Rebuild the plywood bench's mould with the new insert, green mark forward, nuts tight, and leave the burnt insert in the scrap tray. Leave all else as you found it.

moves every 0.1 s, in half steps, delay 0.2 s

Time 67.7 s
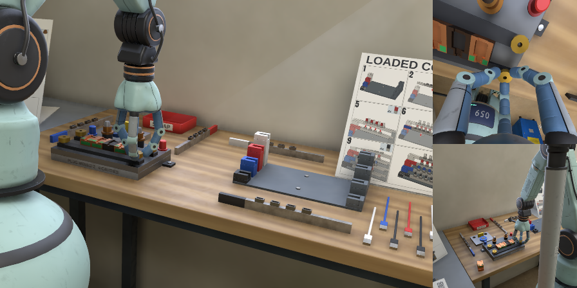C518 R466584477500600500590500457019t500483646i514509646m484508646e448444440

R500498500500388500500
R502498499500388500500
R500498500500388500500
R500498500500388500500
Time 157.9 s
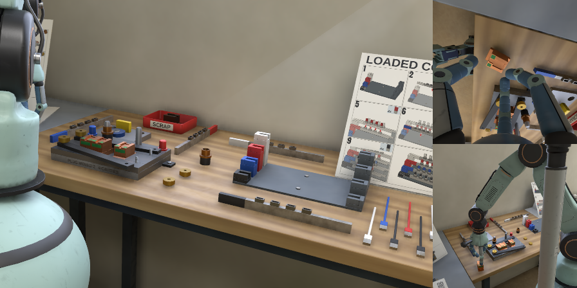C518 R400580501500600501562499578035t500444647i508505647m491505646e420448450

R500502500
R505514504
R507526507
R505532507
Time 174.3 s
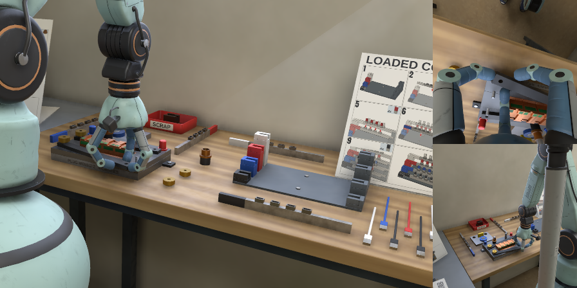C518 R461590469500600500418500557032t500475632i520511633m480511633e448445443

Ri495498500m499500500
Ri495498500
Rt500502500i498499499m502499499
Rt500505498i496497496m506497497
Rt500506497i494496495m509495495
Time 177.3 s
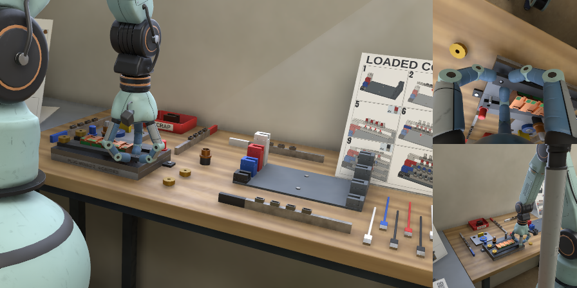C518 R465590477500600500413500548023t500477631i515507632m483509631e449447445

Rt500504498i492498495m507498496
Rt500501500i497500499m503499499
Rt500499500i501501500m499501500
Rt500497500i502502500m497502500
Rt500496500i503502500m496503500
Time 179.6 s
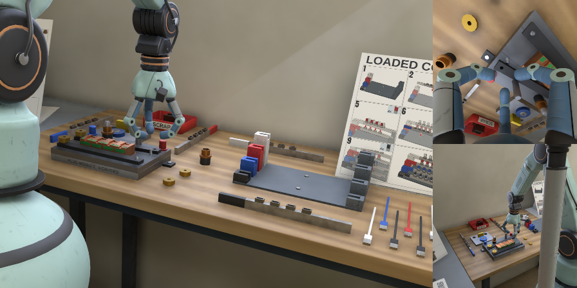C518 R472582495500600499402500522035t500475632i522512632m478512632e450449448

R501512497
R501526497501502502500
R502532499
R502530499
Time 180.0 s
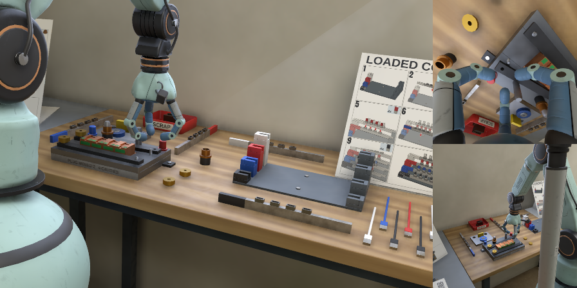C518 R472583495500600500402500522035t500475632i522513632m478512632e450449448

R500524500
R500520500
R500512500
hold
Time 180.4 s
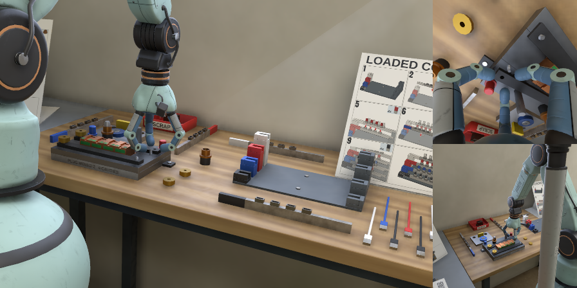C518 R472589495499600500402499522035t500475632i522513632m478512632e452453452

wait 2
Rt500505500i496498500m504498500
hold
Rt500499500i496498500m504498500
Ri496498500m504498500
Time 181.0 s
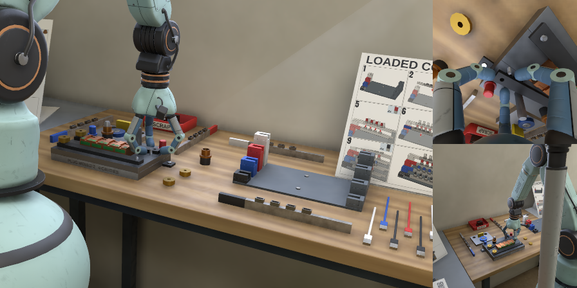C518 R472590495500600500402499522033t500476633i521512632m479512632e453453453

Ri496498500m504498500
Ri496498500m501500500
Rt500503499i498499499m502499499
Rt500506498i495497496m506497496
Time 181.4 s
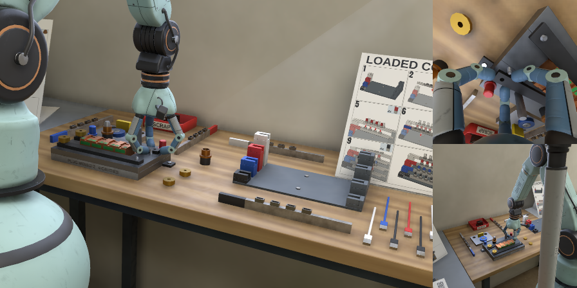C518 R472590495500600500402499522027t500475633i517510633m483509633e453453453

Rt500506497i494496495m508496495
hold
R500498500i493497496
R500494500t500504498
R500488500i493498496m508498496
R500482500
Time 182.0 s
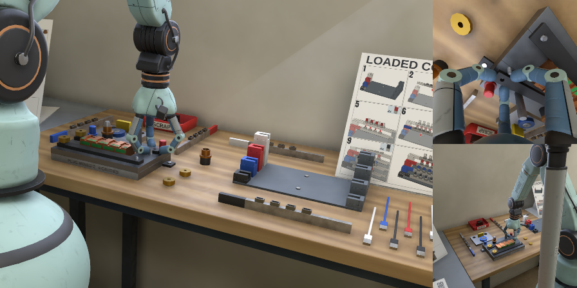C518 R472590495499600500402499522024t500477632i517509632m483508632e453453453

R498482501
R497484499
R499488498i492498496m509498495
R498494497t500505498i491498495m510498494
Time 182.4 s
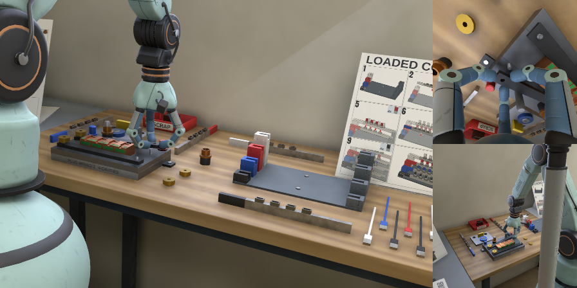C518 R472587495500600500403500522024t500478631i517509632m483508633e452452451

R497498492500502500500i490497494m511497493
R494500487500504500500t500505498
R491498484500504500500m512497493
R492498481500504500500
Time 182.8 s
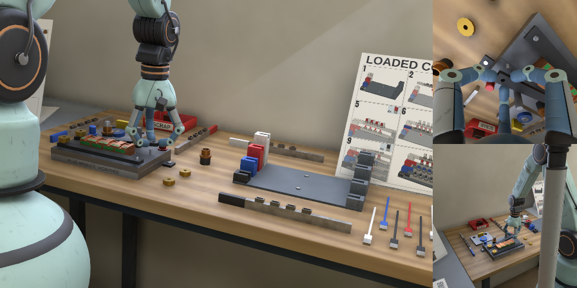C518 R472586493500600500403500523024t500478631i516509632m483508633e451451450

R493500486i490497494
hold
hold
Rm513499492
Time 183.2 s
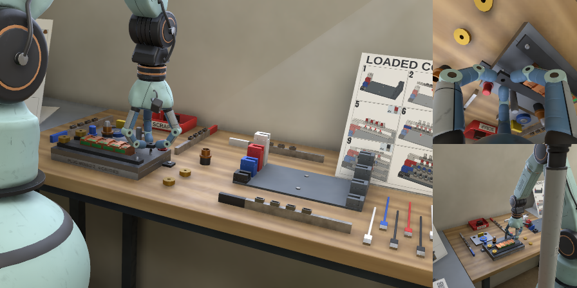C518 R471586490500600501403500526024t500478632i516509632m483508633e451449448

hold
R499504498
R498510497
R496518498
R497522499
R497520499
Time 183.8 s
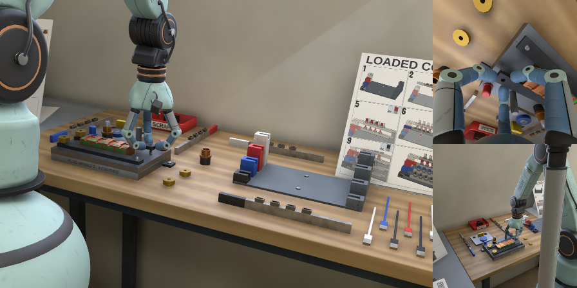C518 R471587490500600501403500526024t500478632i516509632m483508633e451450448

hold
hold
Rt500504498i492497496m510500495
Rt500501500i497499499m504500499
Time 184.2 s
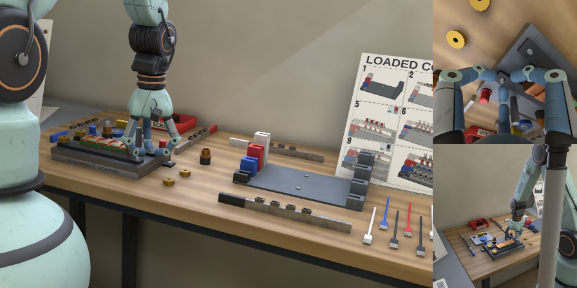C518 R471590490500600501403499526024t500478632i516509632m483507632e452452451

Rt500499500i501500500m499500500
Rt500497500i503502500m497502500
Rt500496500i504503500m496503500
hold
Ri502501500
Rt500501500i502501500m498502500
R500498500i502501500
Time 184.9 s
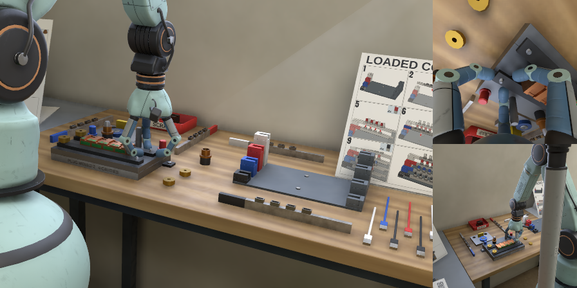C518 R470590490500600500403500526032t500473632i519511632m479510632e452452451

R500484500500504500500m499501500
R503464501500510500500
R509442503500520500500
R523430508500532500500m500501500
R551450518500540500500
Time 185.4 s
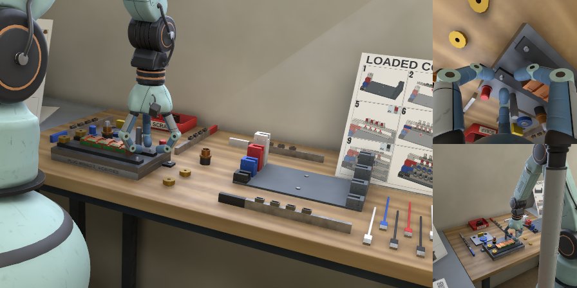C518 R470587490500600501404500529034t500474632i521512632m478511632e451450448

R579476530498542501500i500501501
R594494534498540501500m500501500
R597502535500538500500
R587514530500538500500
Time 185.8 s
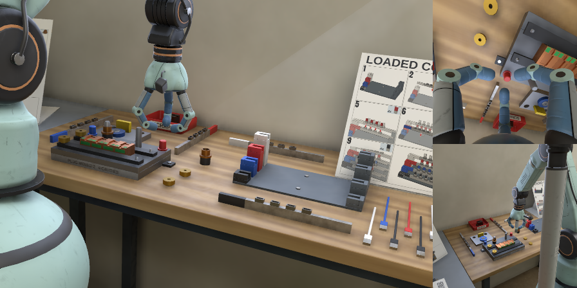C518 R481576494500600500416499554035t500474632i522512632m478512632e452447444

R570526527500536500500
R540534516501524497500
R513534505501510497500
R500522500
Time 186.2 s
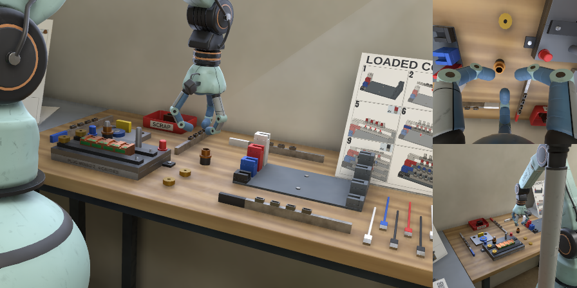C518 R500579501499600500435499576035t500474632i522513633m478513633e462455450

hold
hold
hold
R500518500
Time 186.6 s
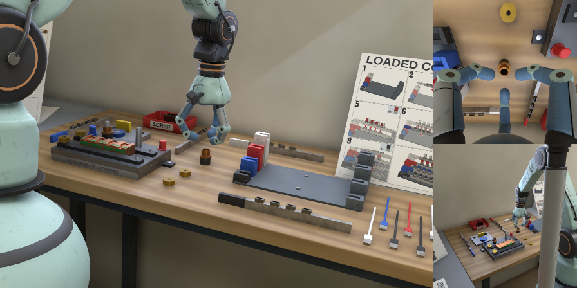C518 R501584501500600500438500579035t500474632i522513633m478513633e464458453

R500536500
R502548499
R503550501
R500544500
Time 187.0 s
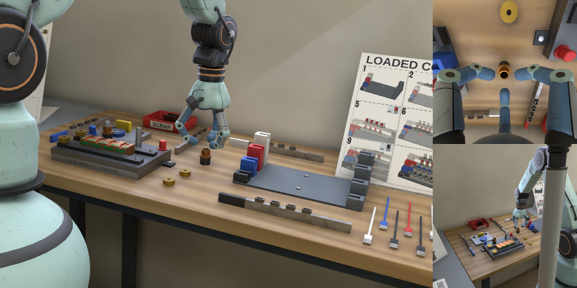C518 R501587501500600500438500579035t500474632i522513633m478513633e466460454

R500530500
R500514500
hold
hold
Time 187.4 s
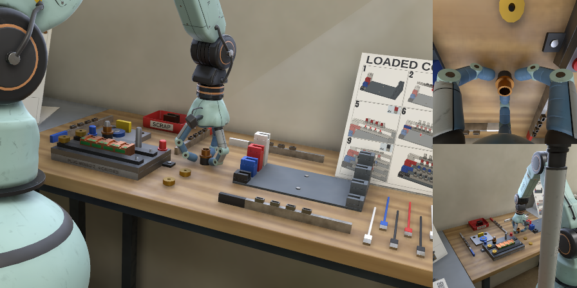C518 R501596501500600500438500578035t500474632i522513633m478513633e468465458

hold
Rt500505500i496497500m504498500
hold
Rt500504500i495497500m504498500
Rt500503500i495497500m504498500
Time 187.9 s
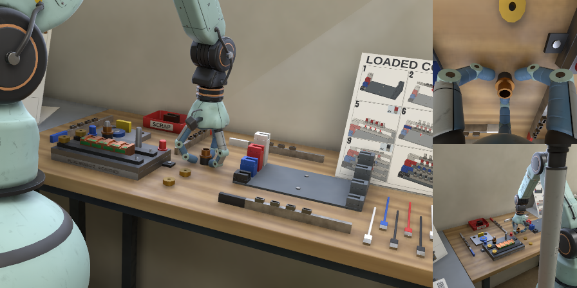C518 R501597501500600500438500579033t500476632i521512633m478512633e468466458

Rt500503500i495497500m504498500
Rt500503500i495497499m504497500
Rt500499500i499499499m501500500
Rt500501498i496497496m504498497
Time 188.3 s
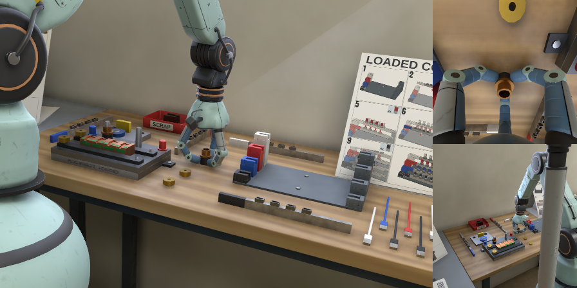C518 R501597501500600500438500579022t500481633i516509633m483510633e468466458

Rt500504496i492496494m507496494
Rt500507496i491495494m509495494
R500492500t500506497
R500478500
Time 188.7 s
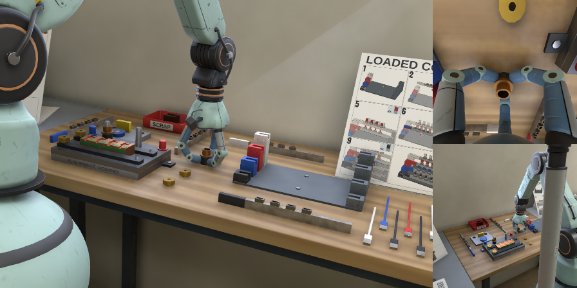C518 R501597501500600500438500579020t500481632i514508632m484509632e468466458

R500460500
R500440500m507495495
R492426498
R478418500
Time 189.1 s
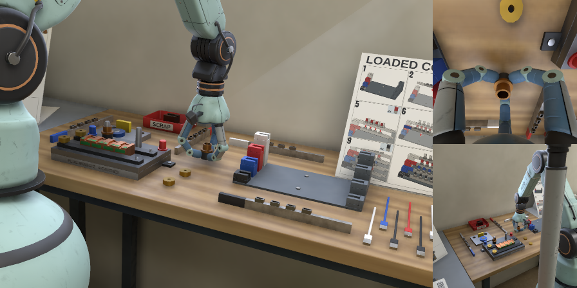C518 R501592501500600500438500579019t500481632i514508632m485509632e467463456

R454432500500500500500
R425464501
R406490502
R399498502
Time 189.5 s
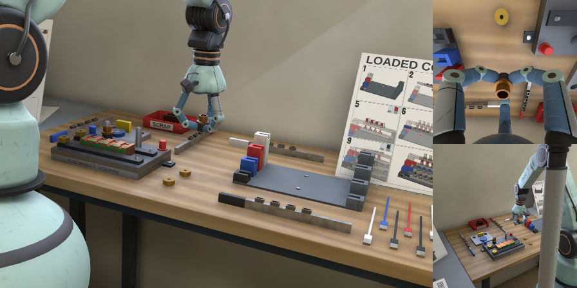C518 R496576501500600501438500579019t500481632i514508632m485509632e460453449

R403500501
R408500501
R423502502
R447506500
